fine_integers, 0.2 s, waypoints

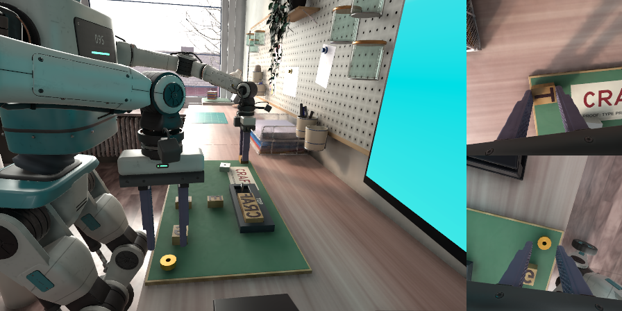R 366 -320 806, 0 0 -100, -98 -18 0, 44. L 553 258 771, 0 0 -100, 14 -99 0, 42. Base. Camera 458 -713 1104, 5 94 -32, 100 -4 4
36572,-32046,80621,24158,-20048,60,4397,55331,25841,77079,31309,2130,21,4209,0,0,0

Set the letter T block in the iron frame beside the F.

36573,-32044,80622,24160,-20048,61,4397,55364,25838,76879,31304,2138,14,3404,-5,2,0
